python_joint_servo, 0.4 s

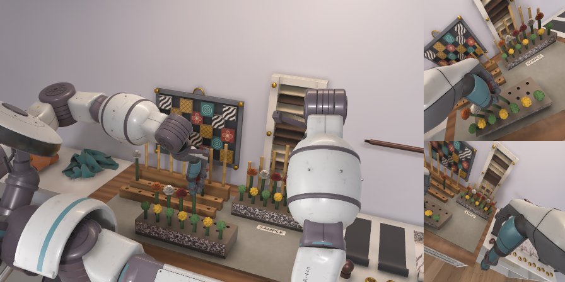R joints -33 83 115 107 95 -99 10, 488 -627 370, 0 0 -100, 100 0 0, 119, tips 21 -14 152, 30 130 154, 6 130 155. L joints 143 1 -86 105 73 -98 101, 590 -272 201, -1 0 -100, -100 1 1, 0, tips 22 -45 153, 33 -64 155, 9 -66 154. Torso joints 284. Base. Camera -540 -725 860, 87 31 -38, 36 -93 5
right.servo_j([-0.574, 1.443, 2.013, 1.862, 1.653, -1.721, 0.178])
right.gripper.move(0.119)
right.move_thumb(0.021, -0.014, 0.152)
right.move_index(0.030, 0.130, 0.154)
right.move_middle(0.006, 0.130, 0.155)
left.servo_j([2.501, 0.021, -1.498, 1.834, 1.266, -1.710, 1.768])
left.gripper.move(0.000)
left.move_thumb(0.022, -0.045, 0.153)
left.move_index(0.033, -0.064, 0.155)
left.move_middle(0.009, -0.066, 0.154)
torso.move(0.284)
base.move(0.000, 0.000, 0.000)

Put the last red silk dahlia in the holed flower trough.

left.servo_j([2.488, 0.029, -1.525, 1.852, 1.249, -1.692, 1.784])
left.move_thumb(0.023, -0.052, 0.151)
left.move_index(0.033, -0.061, 0.153)
left.move_middle(0.008, -0.062, 0.152)
